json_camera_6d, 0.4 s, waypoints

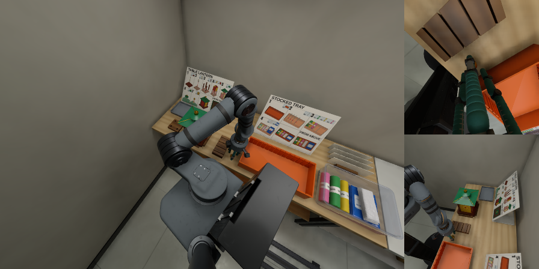R 210 138 919, 0 56 83, 37 -77 52, 47. Camera 882, 0 -56 -83
{"arm": {"position": [0.210, 0.138, 0.919], "rotation": [-0.931, -0.303, 0.204, 0.366, -0.775, 0.516], "gripper": 0.047}}

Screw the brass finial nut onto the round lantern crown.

{"arm": {"position": [0.210, 0.149, 0.937], "rotation": [-0.931, -0.303, 0.204, 0.366, -0.775, 0.516], "gripper": 0.020}}
